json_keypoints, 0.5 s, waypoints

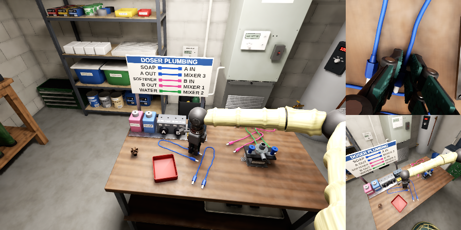R 683 -227 22, 0 0 -100, 77 -63 0, 15. Camera 135 -16 732, 76 -13 -63, -17 -98 0
{"arm": {"points": [683.7, -227.2, 142.5, 669.9, -215.9, 22.5, 697.0, -238.1, 22.4]}}

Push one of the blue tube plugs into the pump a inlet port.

{"arm": {"points": [683.5, -226.9, 180.2, 675.7, -220.3, 60.2, 691.1, -233.0, 60.1]}}
